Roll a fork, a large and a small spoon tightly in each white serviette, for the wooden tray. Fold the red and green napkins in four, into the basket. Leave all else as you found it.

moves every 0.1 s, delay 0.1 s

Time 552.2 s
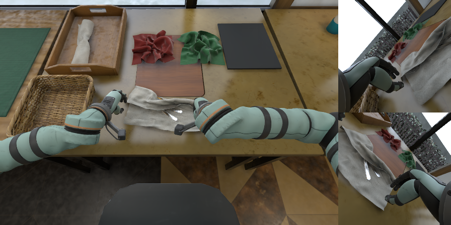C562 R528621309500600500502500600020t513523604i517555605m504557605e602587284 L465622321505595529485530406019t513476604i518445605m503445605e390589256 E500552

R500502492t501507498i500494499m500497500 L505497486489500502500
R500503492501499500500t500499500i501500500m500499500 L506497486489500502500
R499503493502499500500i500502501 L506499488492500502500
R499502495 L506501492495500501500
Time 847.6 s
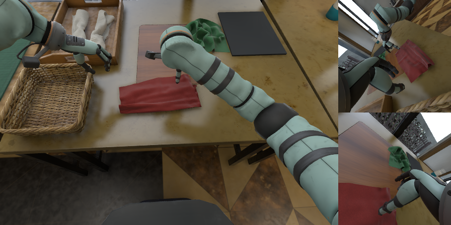C561 R519609352500600501545499589057t513492604i513587605m505536567e570587293 L455592337508600503406509468028t513481604i518440605m503441605e390557269 E497546

hold
hold
Ri500501500m500500499 Lt500501500i500499500
Lt500507501i499492501m500507497
Lt500516501i497481501m501520481
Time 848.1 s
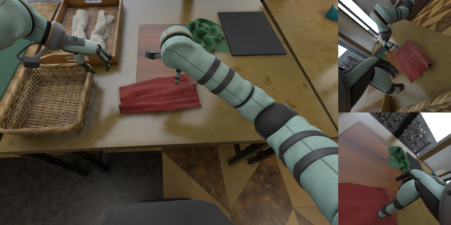C561 R519609352500600501545499589061t513490603i513589604m505537563e570587293 L455592337508600503406509468030t513483605i518438606m503442604e390557269 E497546

Lt500525500i496478500m501521468
Li496480497m502513467
Lt500513498i497488497m501505479
Lt500507498m500502490
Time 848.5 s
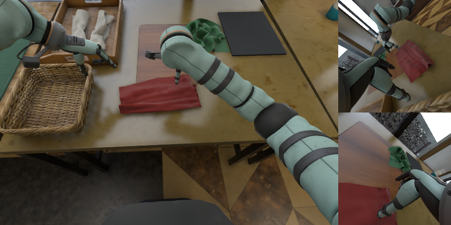C561 R519609352500600501545499589060t513490603i513588604m505537562e570587293 L455592337508600503406509468055t513506604i513414605m505463569e390557269 E497546

Lm500501495
Lm500500496
hold
Lt500501500
R501498499500498500500t500509501i499496501 Lt500491501i500504501
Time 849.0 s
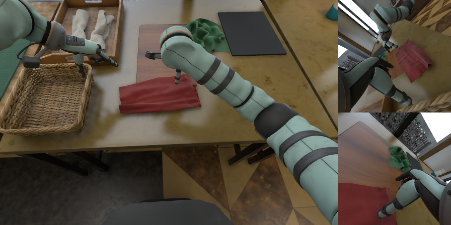C561 R519609352500600501545499589060t513490603i513588604m505537562e570587293 L455592337508600503406509468060t513510603i513411604m505464563e390557269 E497546

R501497500500491500500t500514501i499490501 L502500499t500485501i500509501
R502496500499486500500t500516501i500488501 L503501500t500485501i500511501
R503496500499484500500t500513501i500490500 L504501500500501501500t500488500i500513500
R502496500500483501500t500514500i500491499 L504501500t500487500i500513500
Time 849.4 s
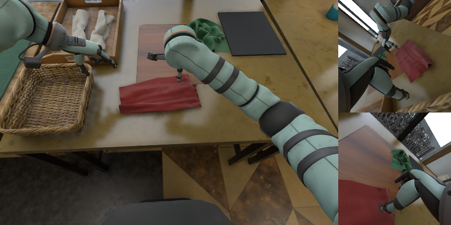C561 R520608352500600500531500595040t513504604i513576606m505537562e576585293 L456593337508600503405509468041t513496604i513421605m505464563e391557270 E497546

R502495500500483501500t500512500i500490500 L504502500t500488500i500513500
R503495500500484500500t500504500i500489500 L504502499t500494500i500511500
R503496500500484500500t500502500i500495500 L503501499t500498500i500505500
R502496500500484501500t500502500i500495500 L503501500500501501500t500499500i500504500
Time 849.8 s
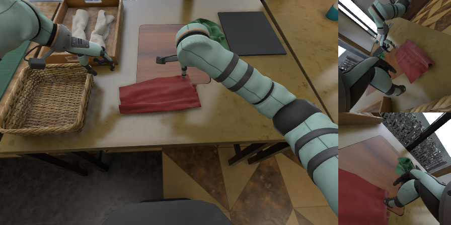C561 R520607352500600500506500600023t513515605i513565606m505537562e583583293 L457595338507600502405508469022t513485605i513436605m505464563e391558271 E497546

R502495500500484501500 L503501500t500501500i500500501
R502495500500483500500t500502499i500494499 L504501499t500497500i500505500m500500499
R502496500500483500500t500500499i500499500e512493500 L504502499t500498500i500501500m500499500
R502496500500484500500t500501500 L503502500499501501500
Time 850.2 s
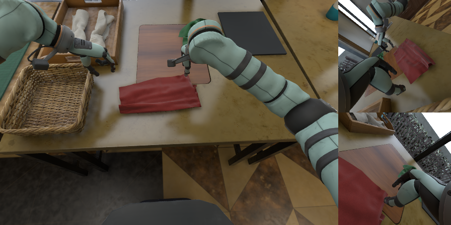C561 R521606353500600500480500598019t513517604i513560605m505537562e588580293 L458596338507600502405507470020t513484605i513439606m505464562e392559272 E497546

R503496500500484500500 L503501500
R503496500500484501500 L503501500
R502496500500484501500 L503502500
R502495500500483500500 L503502499
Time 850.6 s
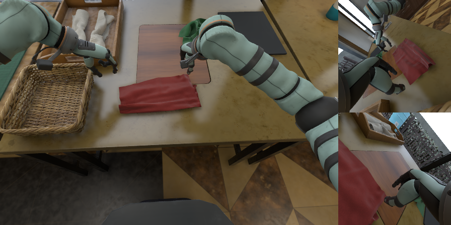C561 R521605353500600500457500590019t513518604i513561606m505537562e592579292 L459597338506600501405506471020t513483605i513438605m505463562e394559273 E497546

R502495500500483500500 L503501499500501501500
R501497500499484500500 L504501500
R500500500500483500500 L505503500
R499501500500482500500 L505505500
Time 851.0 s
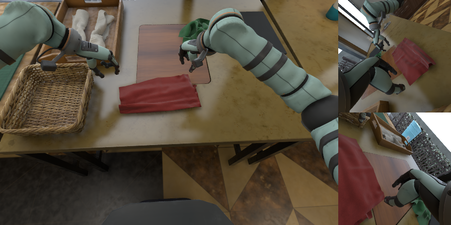C561 R522604354500600499435501576019t513518604i513561606m505537562e593577292 L461599339505600501404505472020t513483605i513438605m505463562e395560274 E497546

R498502499500482500500 L504506500500501501500
R497502499500482500500 L505506501
R497502499500482500500 L505505501
R497502499500482500500 L505505500
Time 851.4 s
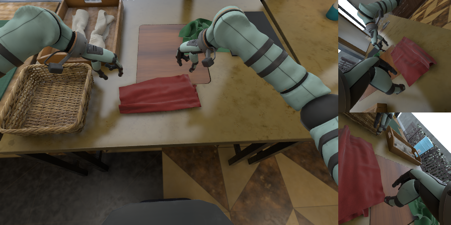C561 R521605354501600499417501556019t513518604i513561606m505537562e592577293 L463602339504600501404504473020t513483605i513438605m505463562e397562275 E497546

R498503499500482500500 L505505500
R498503499500482500500 L505505500500501501500
R498502499500482500500 L505505500
R498502499500482500500 L505505501
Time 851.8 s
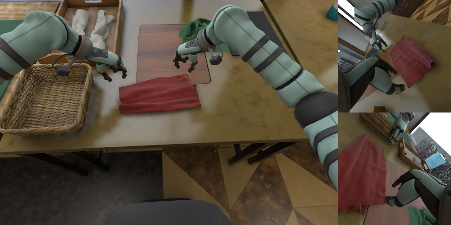C561 R520607354501600499405501531019t513518604i513561606m505537562e588576295 L465605340503600500404503473020t513483605i513438605m505463562e398564276 E497546

R497502499500482500500 L505506501
R497502499501482500500 L505506500500501501500
R498502499501482500500 L505505500
R498502499500482500500 L505505500
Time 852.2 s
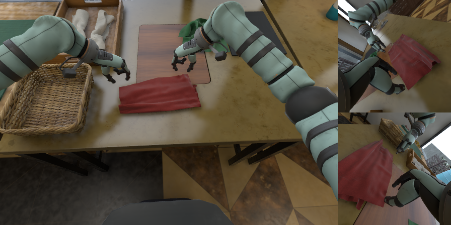C561 R518609354501600500400501503019t513518604i513561606m505537562e582575297 L467608341503600500403503474020t513483605i513438605m505463562e401565277 E497546

R497502499500482500500 L505505500
R498502499500484500500 L504504500500501501500
R499500499500491500500 L502502500
hold
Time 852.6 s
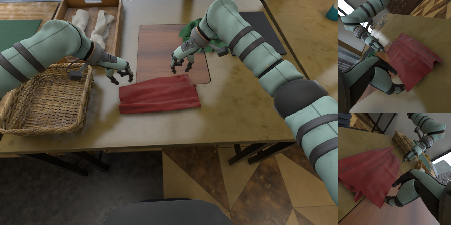C561 R517610354500600500402500478019t513518604i513561606m505537562e575573299 L469611341502600500403502475020t513483605i513438605m505463562e402566278 E497546

hold
hold
hold
R502502499 L501501499
R503505499 L501504499
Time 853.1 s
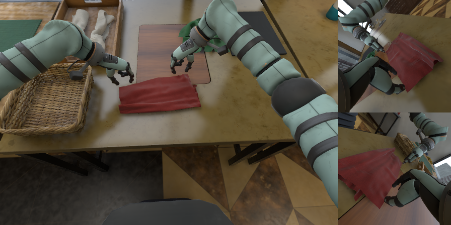C561 R517611354500600500403500478019t513518604i513561606m505537562e575573299 L469611341502600500403502475020t513483605i513438605m505463562e402567278 E497546

R504506499 L501506500501499500500
R503506499 L501506500
R502505499 L501505499
R501504499 L501504499
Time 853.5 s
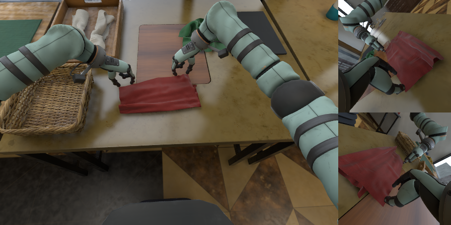C561 R518614354500600500402500478019t513518604i513561606m505537562e575574299 L469614341502600501403502474020t513483605i513438605m505463562e403569278 E497546

R501504498500501500500 L500504499
R500504498 L500504499
hold
L501499498
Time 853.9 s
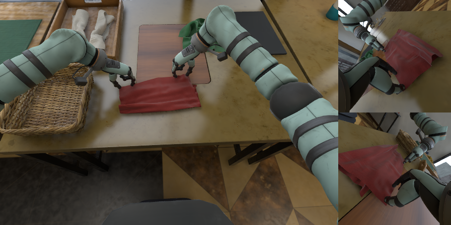C561 R518616354500600500402500479019t513518604i513561606m505537562e575575298 L469617342502600501403502474020t513483605i513438605m505463562e403570278 E497546

R501499499
hold
hold
R500499498 L500500499
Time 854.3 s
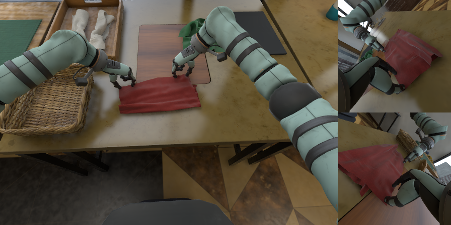C561 R518617355500600500402500479019t513518604i513561606m505537562e575575298 L469617341502600501403502474020t513483605i513438605m505463562e403570278 E497546

R500500498 L500501499
R501501498 L500501499
R501501499 L501502499
hold
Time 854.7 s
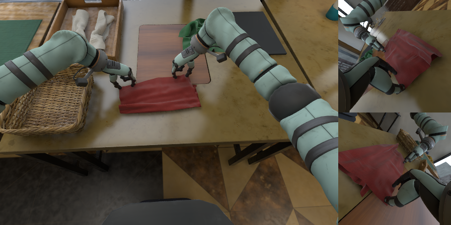C561 R518617355500600500402500479019t513518604i513562606m505537562e575576299 L469617342502600501403502474019t513483604i513438605m505463562e403570278 E497546

hold
Rt500499500i500499500
hold
Rt500502500i500496500 Lt501497500i500503500
R500501499t500505500i500494500 Lt501495500i500505500
L500501500i500505500
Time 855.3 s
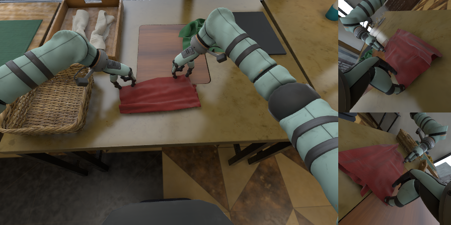C561 R518617355500600500402500479017t513519604i513560606m505537562e575576299 L469617342501600501403501474018t512482604i513440606m505463562e403570279 E497546

R501502499t500505500i500494500 Lt500495500i500506500
Rt500504500i500493500 Lt500496500i500506500
Rt500504500i501493499 Lt500496500i500506500
Rt500504500i501497499 Lt500495500i500507499
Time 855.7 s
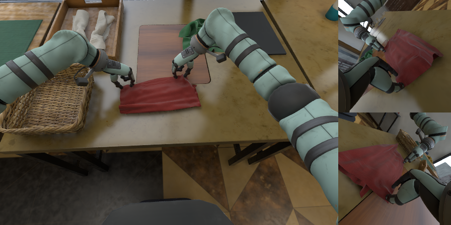C561 R518617355500600500402499479010t513524604i512557606m505537562e574576299 L469617342502600501403502474012t513478605i513444606m505463563e404570279 E497546

R502502500t500504500 L500502499i501508499
Rt500504500i500497499 Lt500495500i500504499
Rt500504500i500498500 Lt500495500
Rt500504500 Lt500495500
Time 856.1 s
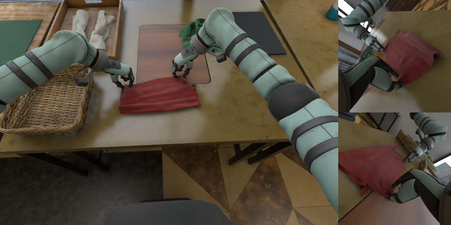C561 R518617355500600500402500479006t513529605i513558606m505537562e574576299 L469617342502600501403502474005t512473605i513448606m505463563e403570279 E497546

Rt500504500 Lt500495500i500501500
Rt499504500 Lt500495500
Rt499504500 Lt500495500
Rt500505500 Lt500494500
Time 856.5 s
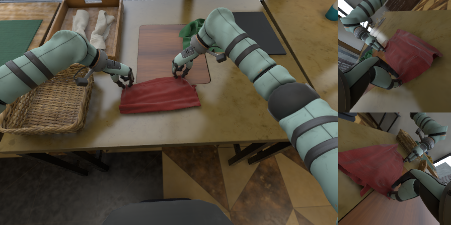C561 R518617355500600500402500479002t513533605i513558606m505537562e574576299 L469617342502600501403502474000t512468605i513449606m505463563e403570279 E497546

Rt500505500 Lt500494500
Rt500505500 Lt501494500
Rt500505499i500496499 Lt501494499i501502499
Rt501506498i501491498m500500499 Lt501493497i501507498m500501499
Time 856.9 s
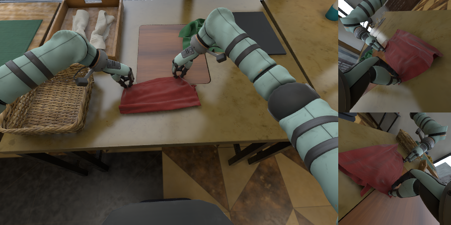C561 R518617355500600500402500479000t513538605i513557606m505537562e574576299 L469617342502600501403502474000t512462605i513449606m505463563e403570279 E497546

Rt501511496i502484496m500500497 Lt501488495i502514496m500500497
Rt501513495i502483495 Lt502485494i503516495
Rm500500497 Lm500500497
R502502499m500500497 Lm500500497
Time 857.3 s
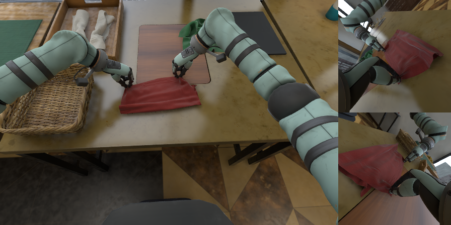C561 R518617355500600500402500479000t513542604i513553605m505537559e574576299 L469617342502600501403502474000t513462605i515451606m505463560e403570278 E497546

Li501515494
Rm500500497 Lm500500497
L500502499
Rm500500497 Lm500500498
Lm500500498
Rm500500498 L499503500m500500498
R502503499m500500498 Lm500500498
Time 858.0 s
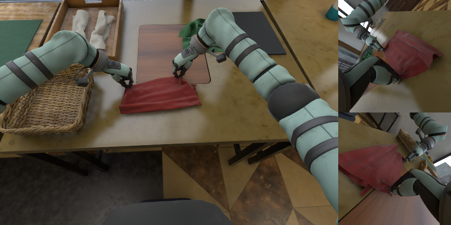C561 R518617355500600500402500479000t513542604i513553605m505537554e574576299 L469617342502600501403502474000t513461605i514451606m505463554e403570279 E497546

Lm500499498
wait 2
R501498499 L500498500
R502493498 L499493499
R501489498 L500488499
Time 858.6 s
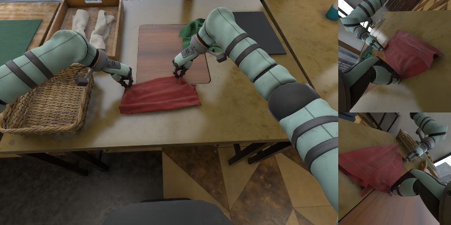C561 R518616354500600500402500479000t513542604i513552605m505537554e575575298 L469616341502600501403502474000t513462605i514451606m505462553e403570278 E497546

R501486498 L500486498
R501486497 L500486498
R500487497500499500500 L500487499499501500500
R500488498 L500488499
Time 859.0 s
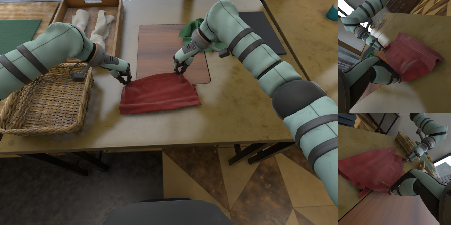C561 R519611354500600500402500478000t513542604i513552605m505537554e576573299 L469611341502600500403502475000t513462605i514451606m505462553e402567279 E497546

R500488499 L500489500
L500493499
R501497498
hold
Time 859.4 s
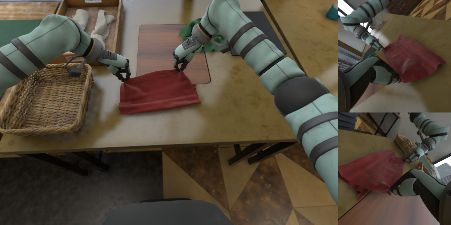C561 R518608354500600500403500478000t513542604i513552605m505537554e577572300 L469608341502600500403502475000t513462605i514451606m505462553e402565279 E497546

hold
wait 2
R501489496502501500500 L501490499502501501500
R502480494504502500500 L502481499504502502500
R503477493505503501500 L502477498505503502500
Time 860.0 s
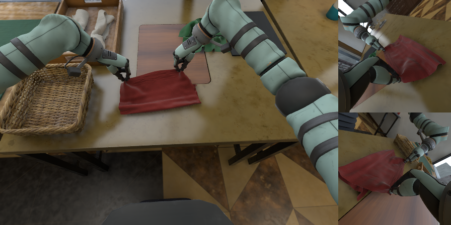C561 R519605353501600502402501479000t513542604i513552605m505537554e580572299 L469606341501600502403501476000t513462605i514451606m505462553e402563279 E497546

R503478492505503502500 L502477498505503501500
R503478493504502501500 L502478499504502501500
R503478493504502501500 L501478499504502502500
R502478493504502501500 L501478499504503502500
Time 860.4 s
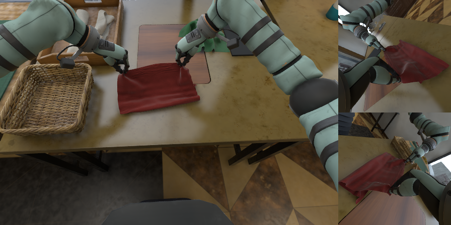C561 R520596351499600509402501483000t513542604i513552605m505537554e586570298 L469596342499600509402500480000t513462605i514451606m505462553e400559280 E497546

R502478494504502501500 L502477498505503501500
R502476495505503501500 L502476500505503501500
R502474496506503501500 L501474502505503501500
R502473497505502501500 L501474502505503500500
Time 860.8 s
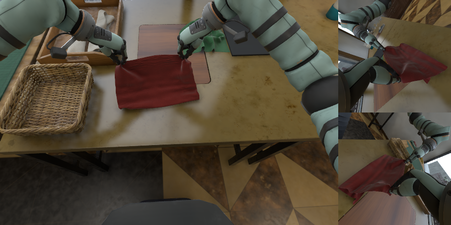C561 R521586349498599517401501487000t513542604i513552605m505537554e591567298 L470586342497599516401500485000t512462605i514451606m505462553e400554280 E497546

R503473498505503501500 L501474502506504500500
R502474498506503501500 L501474503506504501500
R502474498506503500500 L501473503506503501500
R502474497505503500500 L501473502506503501500
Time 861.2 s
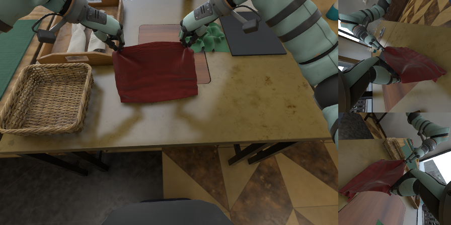C561 R521575349498597525400500491000t513542604i513552605m505537554e594562298 L470575344497597525401500490000t512462605i514451606m505462553e400549281 E497546

R502474498505502501500 L501474502505503500500
R501476502504501501500 L501477505504502500500
R500479506503500500500 L500479507503501500500
R500481508502500500500 L500480508502500500500
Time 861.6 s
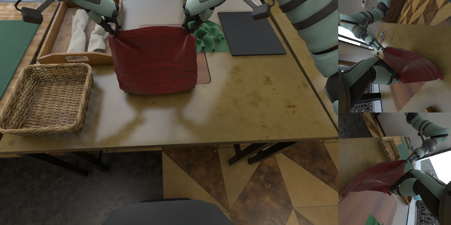C561 R522565350498595532400500494000t513542604i513552605m505537554e594557299 L470565347498595532400500493000t512462605i514451606m505462553e402545283 E497546

R500481508502500500500 L500481508502500501500
R500480507502500500500 L500481507502500501500
R500480507502500500500 L499481507502500500500
R499481507502500500500 L499481507502500500500
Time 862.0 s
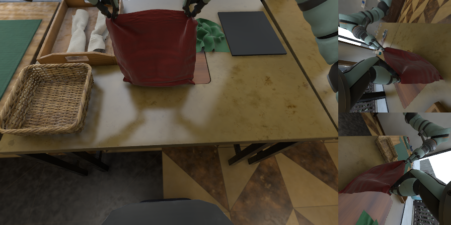C561 R522557354498594534400500494000t513542604i513552605m505537554e591551301 L470557350497594534400499494000t512462605i514451606m505462553e405540285 E497546

R499481507502501500500 L500480507502500500500
R500481507502501500500 L500481508502500500500
R500482507502500500500 L500482507503500500500
R500488504 L500488503
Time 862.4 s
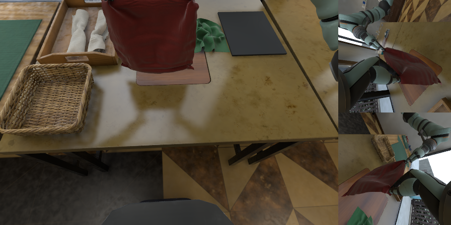C561 R521549358498593537400500494000t513542604i513552605m505537554e588545303 L470549354497593537400500494000t512462605i514451606m505462553e408536287 E497546

L500495500
hold
hold
hold
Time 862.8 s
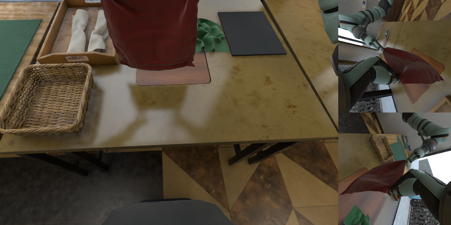C561 R521547358498593537400501494000t513542604i513552605m505537554e587545303 L470547355497593538400500494000t512462605i514451606m505462553e408536287 E497546

hold
hold
hold
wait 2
R500503506 L500502506
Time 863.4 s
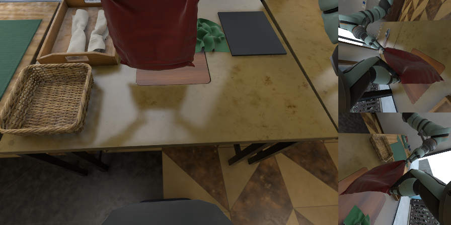C561 R521547358498593537400501494000t513542604i513552605m505537554e587545303 L470547355497592538400500494000t512462605i514451606m505462553e408536287 E497546

R500507513 L499507513499500500500
R499509516 L499509516
R499508516501500501500 L499508516
R500508515 L499508515
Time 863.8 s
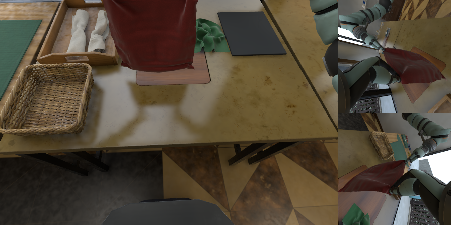C561 R521551364498593537400500494000t513542604i513552605m505537554e583546304 L469551361498593537400500494000t512462605i514451606m505462553e413538289 E497546

R500508512 L500508513
R500508502 L500508502
R501508491500500500500 L501508490500499500500
R501508485 L501508485
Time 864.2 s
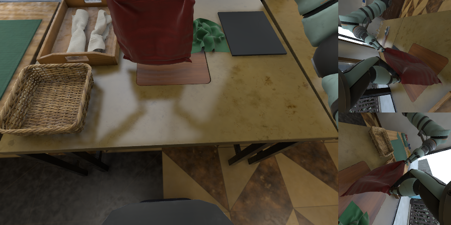C561 R521555368497593537400500494000t513542604i513552605m505537554e583549303 L469555365497593537400500494000t512462605i514451606m505462553e413540290 E497546

R501508484499500500500 L501508484499500500500
R501508484 L501509484
R501509485 L501510485
R501510486499500500500e504513496 L500510486499500500500
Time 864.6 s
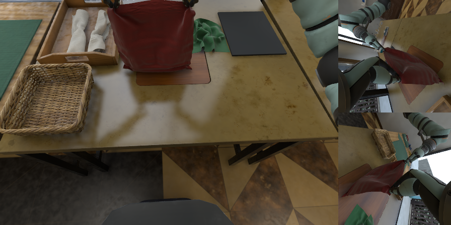C561 R521560362497593537400500494000t513542604i513552605m505537554e588553302 L470560358497593536400500493000t512462605i514451606m505462553e408544287 E497546

R501510486 L500510486
R501511485499500500500 L501510486499500500500
R501511485498500500500 L501511486
R501511486 L501511486499500500500
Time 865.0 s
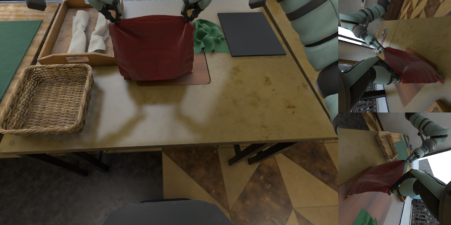C561 R521566356498593536400500494000t513542604i513552605m505537554e592559300 L470565353497594535400500493000t512462605i514451606m505462553e404547284 E497546

R501511486 L501511486498500500500
R501511486499500500500 L501510486
R501510486 L501510486499501500500
R501510486499499500500 L500510486
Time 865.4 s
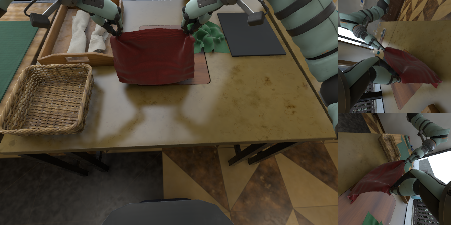C561 R522571350498594534400499494000t513542604i513552605m505537554e595563297 L470571347497594534400500493000t512462605i514451606m505462553e401550282 E497546

R501511486498499500500 L500511486499500500500
R501511486498500500500 L501511486498500500500e494504495
R501511486498500499500 L501511486498500500500
R501511487498500499500 L501511486498500500500
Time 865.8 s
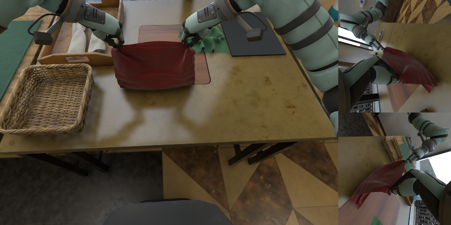C561 R522576344498595532400500494000t513542604i513552605m505537554e598567295 L471576341497595532400499493000t512462605i514451606m505462553e397551279 E497546

R501511487498500500500 L501511486498500499500
R501511486498500500500 L501512486498500500500
R501512486498500500500 L501512486498500500500
R501512486498500500500 L501511486498500500500
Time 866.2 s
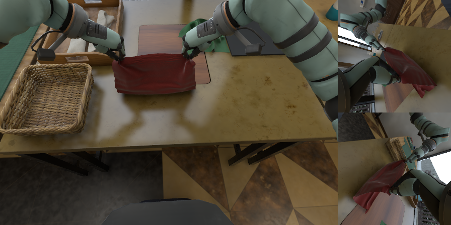C561 R523582339498595530400500494000t513542604i513552605m505537554e601570292 L471582335498596529400500493000t512462605i514451606m505462553e395554276 E497546

R501511486498500500500 L500511486498500500500
R501511486498500500500 L500511486498500500500
R501511487498500500500 L501511487498500500500
R500506492 L501506492
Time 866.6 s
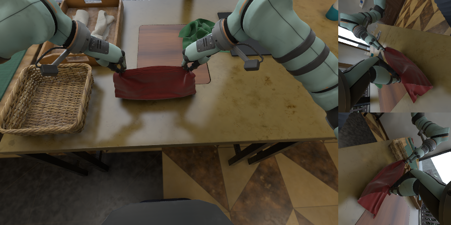C561 R523588333498596527400500494000t513542604i513552605m505537554e604573289 L471588330498596526400500493000t512462605i514451606m505462553e393556273 E497546

R500501497 L500501497499501500500
L500499499
L501499499500500500500
hold
